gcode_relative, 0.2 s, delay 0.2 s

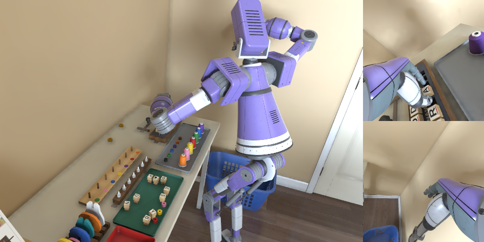R 452 -355 442, 0 0 -100, 100 0 0, 96, tips 15 -12 123, 21 106 124, 4 106 125, -13 107 122. L 440 177 55, 0 0 -100, -58 82 0, 20, tips 16 -22 124, 16 -69 126, 6 -45 65, -10 -42 58. Base. Camera -760 1061 893, 68 -55 -48, -59 -80 8

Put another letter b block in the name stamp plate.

T2 G91 G1 X-36.8 Y33.9 Z8.5 A0.1 B-0.1 C6.0 S26.4
T2 M100 (middle) 0.0 1.1 3.0
T2 M100 (ring) 0.1 0.0 2.3
